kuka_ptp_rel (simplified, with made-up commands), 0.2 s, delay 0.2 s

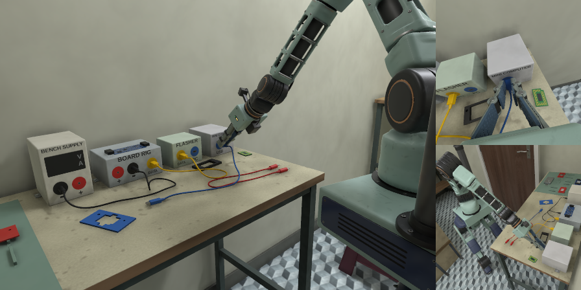R joints 24 37 36 124 17 -23 142, 624 97 59, 72 19 -67, 26 -96 0, 15. Torso joints 261. Camera -280 525 340, 88 -39 -28, -42 -91 -4

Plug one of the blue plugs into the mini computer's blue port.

PTP_REL {A1 0.78, A2 -0.23, A3 0.60, A4 1.21, A5 -0.55, A6 -0.80, A7 0.35}
GRIP(7.8)
